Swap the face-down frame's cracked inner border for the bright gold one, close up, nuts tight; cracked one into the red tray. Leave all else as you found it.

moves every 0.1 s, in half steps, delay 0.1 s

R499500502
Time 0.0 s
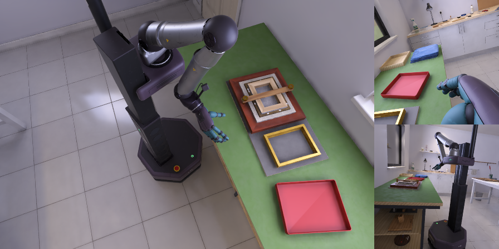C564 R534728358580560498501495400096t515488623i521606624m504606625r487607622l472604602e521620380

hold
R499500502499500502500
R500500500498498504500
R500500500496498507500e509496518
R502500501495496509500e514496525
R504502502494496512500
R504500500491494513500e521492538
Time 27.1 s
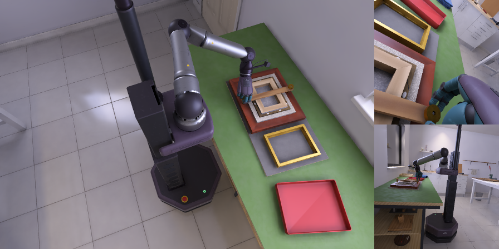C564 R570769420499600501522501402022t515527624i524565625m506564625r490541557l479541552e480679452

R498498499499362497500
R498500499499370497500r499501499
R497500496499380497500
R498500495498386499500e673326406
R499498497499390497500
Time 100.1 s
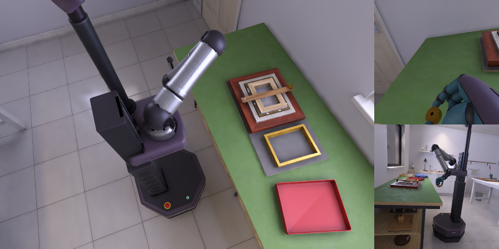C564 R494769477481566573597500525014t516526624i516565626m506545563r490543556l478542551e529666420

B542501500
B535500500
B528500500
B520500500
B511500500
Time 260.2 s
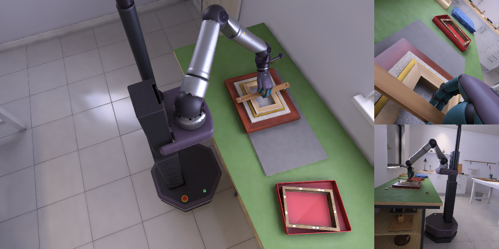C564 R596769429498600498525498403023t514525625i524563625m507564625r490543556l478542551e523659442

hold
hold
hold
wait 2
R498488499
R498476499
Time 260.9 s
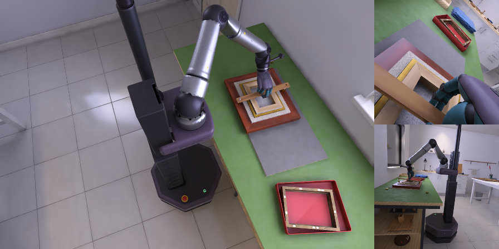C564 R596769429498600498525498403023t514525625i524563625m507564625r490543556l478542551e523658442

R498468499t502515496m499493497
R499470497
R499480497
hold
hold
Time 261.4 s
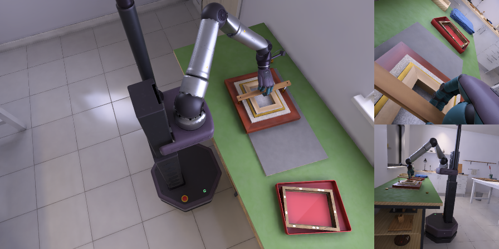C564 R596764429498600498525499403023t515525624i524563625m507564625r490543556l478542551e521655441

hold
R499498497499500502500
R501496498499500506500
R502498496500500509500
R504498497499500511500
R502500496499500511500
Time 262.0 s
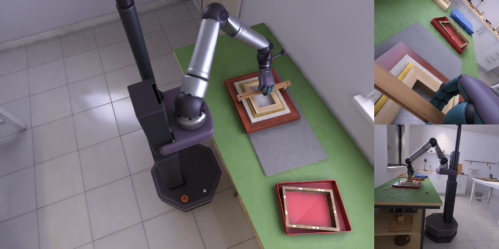C564 R596764429494600497525499403023t515525624i524563625m507564625r490543556l478542551e524655440

R501502498498500508500
R499502497499500506500
R499500497
hold
hold
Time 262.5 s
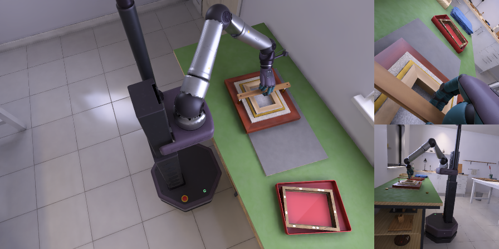C564 R596764429489599496525499403023t515525624i524563625m507564625r490543556l478542551e526656440

R499498497
R497502496501500498500
R494504495502498496500
R494506495
R496506496
R501504498
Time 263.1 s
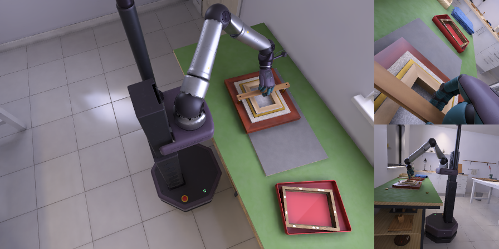C564 R596765429491600497526499403023t515525624i524563626m507564625r490543556l478542551e525656440

R505504498
R504502500
R503500499
R503500499
hold
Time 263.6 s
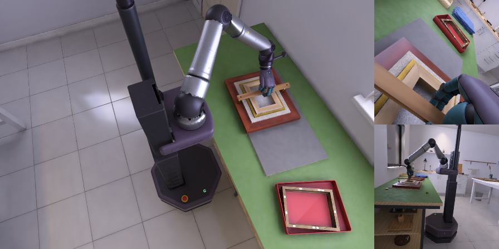C564 R597766429491600497526499403023t515525624i524563625m507564625r490543556l478542551e526657440

R501502498
R497506496
R497510496
R497512496
R496512498
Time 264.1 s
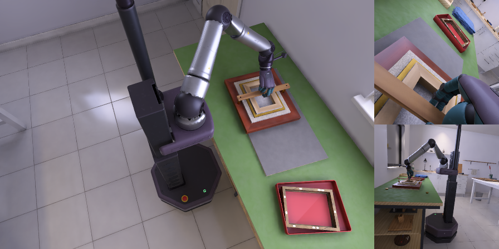C564 R596768429491600497526499403023t515525624i524563625m507564625r490543556l478542551e526658441

R498512499
R499512497
R499512497
R499512497
R499510497
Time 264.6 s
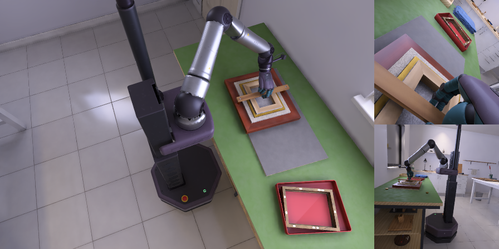C564 R596771429491600497526499403023t515525624i524563625m507564625r490543556l478542551e527660442

R499508497
hold
R498502499
hold
hold
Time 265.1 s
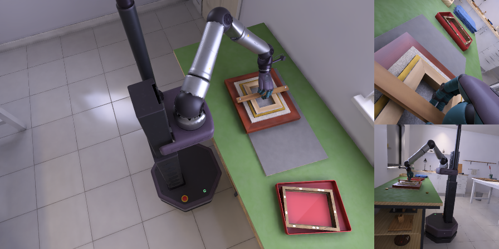C564 R596772429491600497526499403023t515525624i524563625m507564625r490543556l478542551e527661442

hold
Rt501509499i499495499m500496499
Rt500502500i500499500m500499500
Rt500498500i500502500m500502500
Rt500497500i500504500m500504500
Rt500493499i500510499m500509499r500499501l500499501
Rt500493500m500509500r500500503
Rt500497500i500506500r500499504l500499504
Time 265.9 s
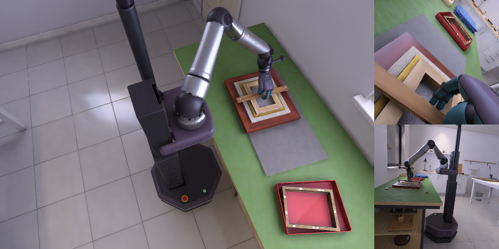C564 R596772429491600497526499403036t515520625i524571625m507570625r490543557l478541551e527661442

Rt500501500r500499503l501499504
R499498497r500497504l501499506
Rr500498504
R499492497r500498503l500499504
R499478497r500500502l500500502
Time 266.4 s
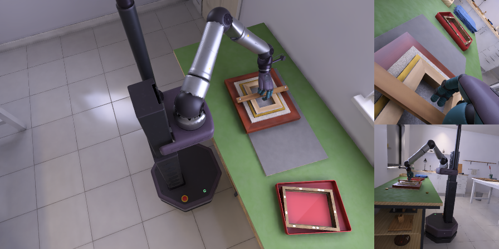C564 R596772429491600497526499403040t515519624i524574626m507575625r490540563l479539558e527661442

R492466503500494500500r500500502
R476458512501478498500
R454462528501458498500
R430474545501436498500
R413490557501418498500
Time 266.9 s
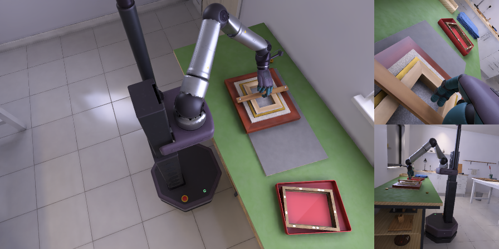C564 R592765432492600496540500409040t515519624i524574626m507575625r490540565l478539559e517653441

R403500563502408496500
R399506566504406497500
R399508566504406497500
R399510566503406499500
R401510567503404499500
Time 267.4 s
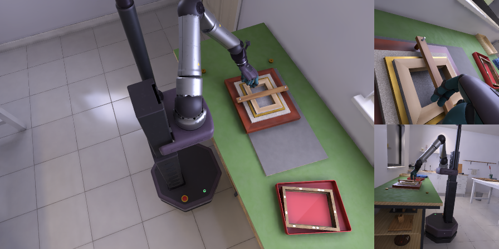C564 R572766446497600494589500454040t515519624i524574626m507575625r490540565l478539559e493645439

R401510567503404499500
R399512566504404500500
R399512566504406500500
R400512564504406502500
R402512565504406502500
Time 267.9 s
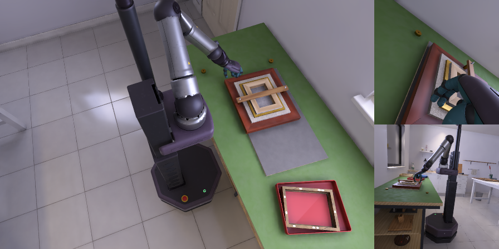C564 R551769461502600495597500524040t515519624i524574626m507575625r490540565l479539559e472647435

R402514565505406503500e420542495
R402516565505406503500e428548500
R401516567503404504500e446548504
R404518566503406504500
R409522564503408504500
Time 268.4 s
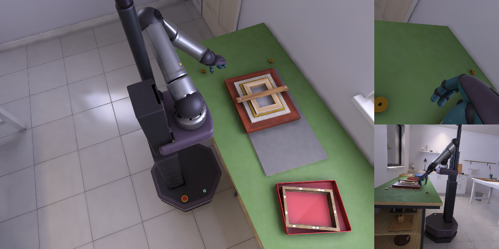C564 R529772476502600498558500582040t515519624i524574626m507575625r490540565l479539559e458656435

R423530555503422504500
R450542537503448504500e500550527
R475546519501474503500e496554525
R493532505502490501500e494542517
Re498520508
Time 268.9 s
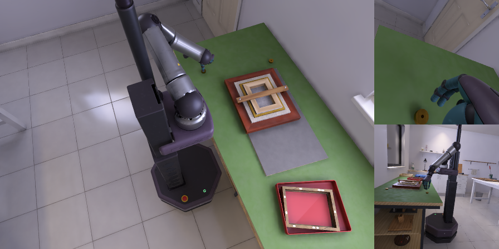C564 R516780485501600499517501599040t515519624i524574626m507575625r490540565l479539559e456665439

hold
R500500500
hold
hold
R501508498
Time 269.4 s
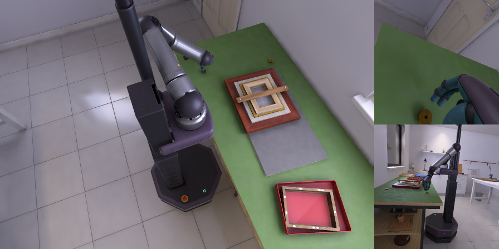C564 R516781485501600500517500599040t515519624i524574626m507575625r490540565l479539559e456666440

R501518498
R502528496
R502534496
R502532496
R501528498e495530509
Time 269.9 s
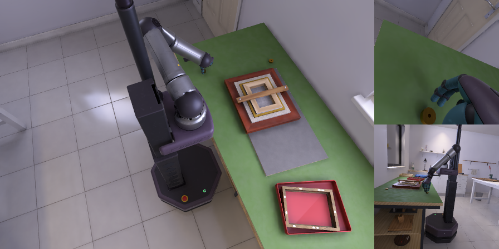C564 R516786485500600500517500599040t515519624i524574626m507575625r490540565l479539559e456671442

Re496520504
R499508497
hold
hold
hold
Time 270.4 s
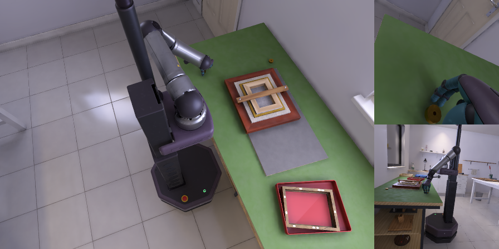C564 R516789485501600500517500599040t515519624i524574626m507575625r490540565l479539559e456674443

Rt500505500i500494500m500495500
hold
Rt500505500i500494500m500494500
Rt500504500i500494500m500494500
Rt500504500i500494500m500494500
Rt500504500i500494500m500494500
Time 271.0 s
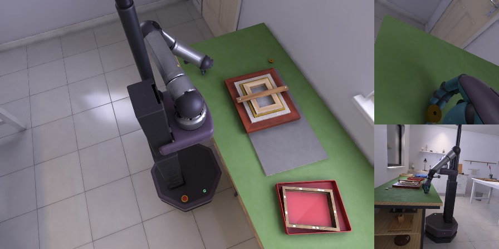C564 R516789485501600500517500599026t515525625i524566626m507567626r490540565l479539559e456674443

Rt500502499i500498499m500498499
Rt501510497i499496498m499496498r500501499l500500499
Rt502517495i498493497m499494496r500500497l501500497
Rt502520495i498491498m499492497
R500496500t502518495r500500497
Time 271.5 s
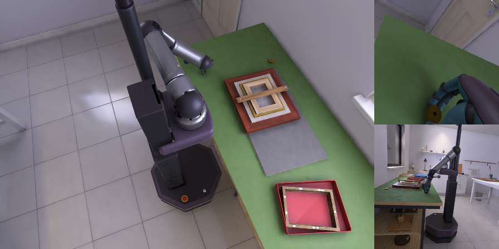C564 R516789485501600500517500599022t515527624i524564625m506564625r490540564l479539558e456674443

R500492500i499490497r500500497l500500498
R501484498t501517495l500500498
R501474498r500500497l500501498
R499468497m500492497l501501498
R499464497r500501497l500501498e502466487
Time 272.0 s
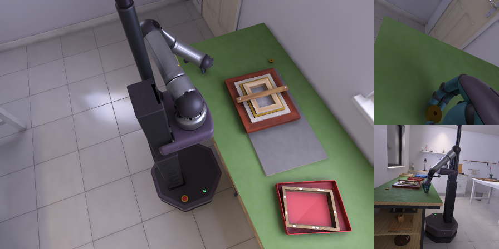C564 R516786485501600500517500599022t514528624i524564625m506565625r490540560l479540554e456670441

R499468497e501472489
R501478498l500501498e499484493
Rr499501499
hold
hold
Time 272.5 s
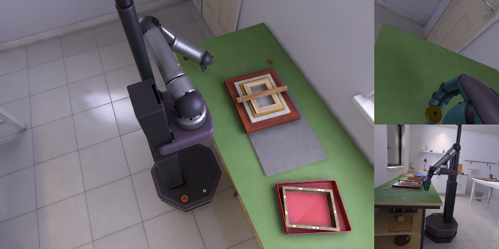C564 R516781485501600500517500599022t514528624i524564625m506565625r490541557l479541552e456667440

R502484496500498500500r500502499l500500499
R505470491500494500500
R518460473500478500500
R534458450500458500500e547480513
R555460427500434500500e572494530
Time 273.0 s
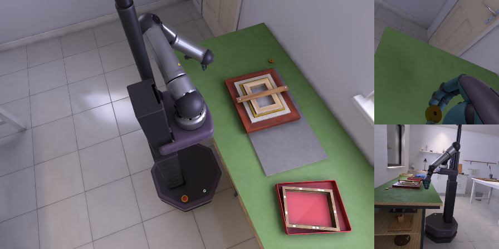C564 R519776482501600500505500600021t514528624i524564625m506565625r490543556l478541551e460662440

R567462408499418502500e595506542
R575462397499408502500e613514546
R578462390497402501500e621520544
R579464388497400501500e622526537
R580466386499398502500e617530530
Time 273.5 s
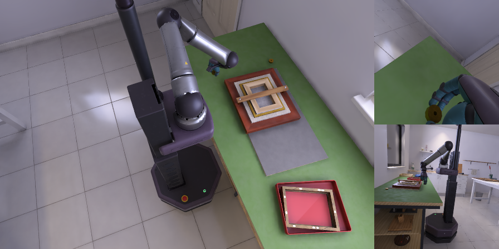C564 R534768461502600500443501582021t514528624i524564625m506565625r490543556l478541551e482664448

R580466386498400504500e610532522
R580466386498400504500e603528514
R579468388497400501500e597502500
R579470388497400501500e586496494
R578472391497402501500e568502494
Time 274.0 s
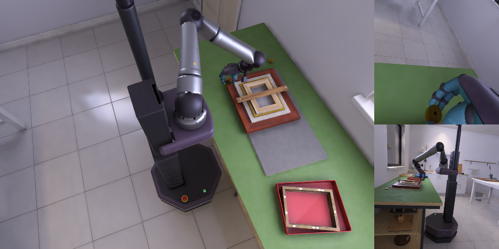C564 R551761438501600501402501522021t514528624i524564625m506565625r490543556l478541551e504667450

R573478396497406501500e550514498
R561494414497422501500
R546512436498442499500
R526526462498466499500t503517495i498490497
R512532481
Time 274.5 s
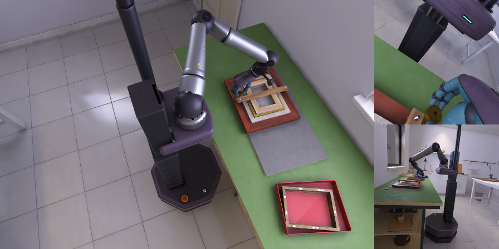C564 R563761421500600500405500470021t514528624i524564625m506565625r490543556l478541551e512671450

R502524492
R500512496500498500500
hold
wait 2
R499500497
R499502497
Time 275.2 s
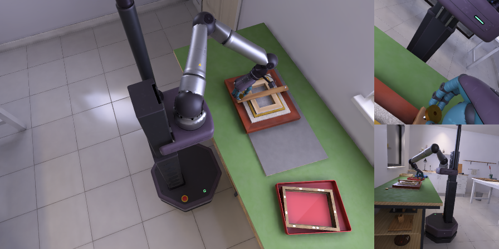C564 R564764421500600500405500468022t515528624i524564625m506565625r490543556l478541551e513673451

R499506497
R499508497
R499508497
R499510497
R498510499
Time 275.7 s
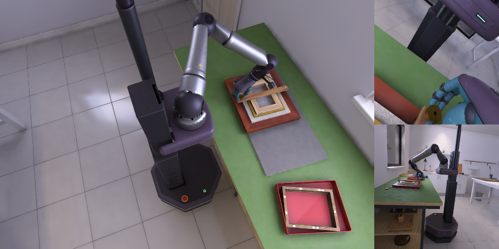C564 R564766420500600500405500468022t515528624i524564625m506565625r490543556l478541551e513674451

R498510499
R499508497
R499508497
R499506497
hold
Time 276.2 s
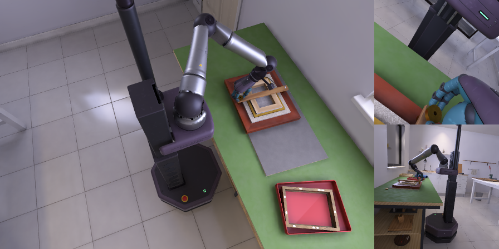C564 R564768420500600500405500468022t515528624i524564625m506564625r490543556l478541551e514675451

hold
R499500497501544498500
R499500497501590498500e547494486
R499500497500624500500
R499498497502632501500
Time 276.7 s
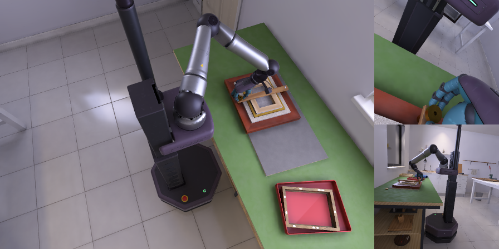C564 R564768420501600499400501508021t514528624i524564625m506564625r490543556l478541551e520674449

R499498497502634501500e543474477
R499498497503636499500
R499500497503636499500e513468484
R499498497503636499500
R499498497503634499500e479460492
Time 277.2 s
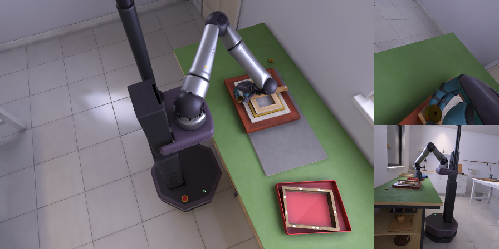C564 R564768421500600500454500589021t515527624i524564625m506564625r490543556l478541551e526667445

R499498497500634500500
R499498497500634500500e438456498
R499498497501634498500
R499498497501634498500e395452499
R499498497501636498500
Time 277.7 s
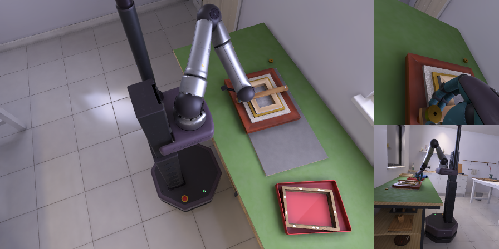C564 R564768421500600500550500587022t515527624i524564625m506564625r490543556l478541551e513657444

R499498497501636498500e366452486
R499498497501636498500
R499498497501634498500
R499498497500634500500
R498498499500636500500m501495498
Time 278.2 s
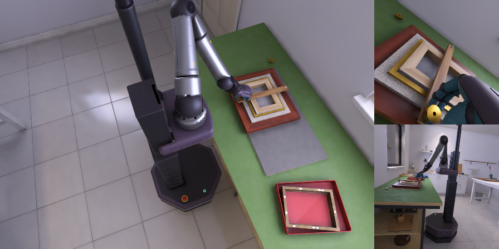C564 R564768420500600501600499504022t515526624i524563625m506563625r490543556l478541551e489647440

R496500498499636502500e456508498
R496500500499636502500
R497500501497634501500e511532523
R497500501497634501500
R497498501499634502500
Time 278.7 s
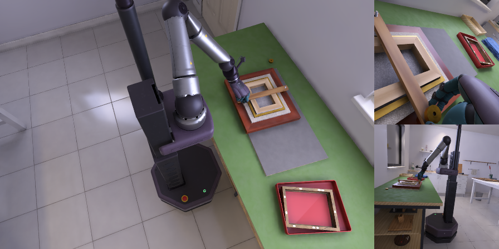C564 R564768420501600500556500417022t515527624i524563625m507564625r490543556l478541551e486651442

R498498499499634502500
R498500499501634503500
R498500499501634503500
R498498499502634501500
R500498500502634501500
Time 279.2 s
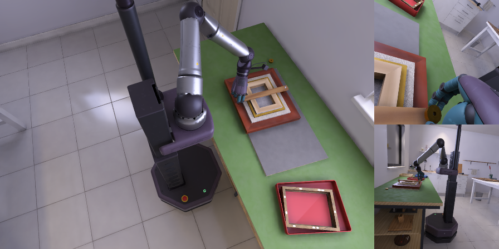C564 R564768420501600500460500408022t515527624i524563625m507564625r490543556l478541551e505659447

R500498500502634501500
R501500498501634503500
R501498498501626503500
R499498497502588501500
R499498497502546501500
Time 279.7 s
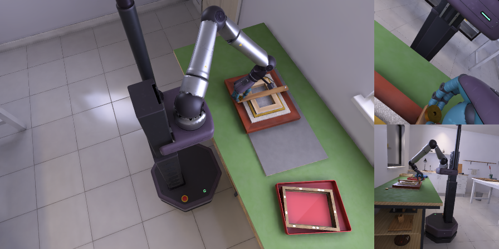C564 R564768420500600499403500478022t514527624i524563625m507564625r490543556l478541551e524661443

hold
hold
hold
R499498497501492498500t503514497i498492498m499495499
R499500497501480498500t501505499i499497499m500498499e484506510
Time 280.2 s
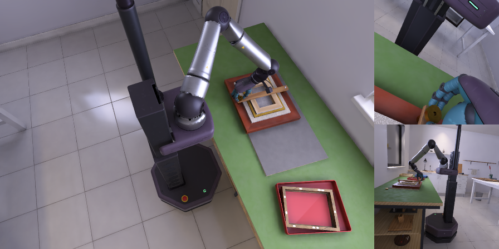C564 R564768420500600500401500483022t514527624i524564625m507564625r490543556l478541551e525660442

R498500499500444500500t500499500i500501500m500501500
R499500497500406500500t500497500i500503500m501503500
R499498497500378500500t499495500i500505500m501505500
R499498497500368500500t500495500i500507500m500507500r500498504l500500503
R498498499498366499500t500498500i500505500m499505500r500499504l500499503
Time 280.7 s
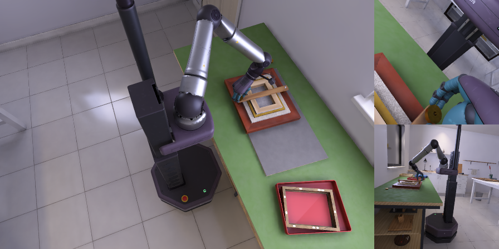C564 R564768420500600501432501427033t514522624i524569625m508570625r490542557l478541551e513660446

R499498497498364499500r500498507l501498506e390482505
R499498497498364499500m499500500l500499503
R499498497498364499500r500500503
R499498497499364497500r500500502l500500502
R499498497501364498500r500500502
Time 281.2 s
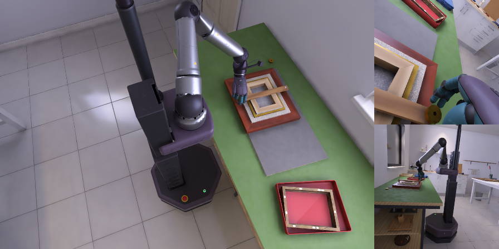C564 R564768420500600500526500403035t515521624i524572625m506572625r490541564l478540556e492654444

R499498497501364498500
R498498499498364499500r500500502l500500502
R498498499499364497500
R498498499499364497500
R498498499500364500500l501499500e537496503
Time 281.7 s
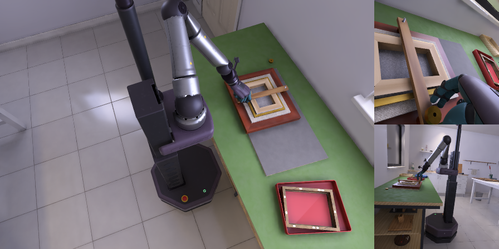C564 R564768420500600499596499471035t515521624i524572625m506572625r490541566l478540559e485647439

R496498498500366500500
R495500497502366501500
R495500497502366501500e613542528
R495500497502364501500
R496498496502364501500e630552514
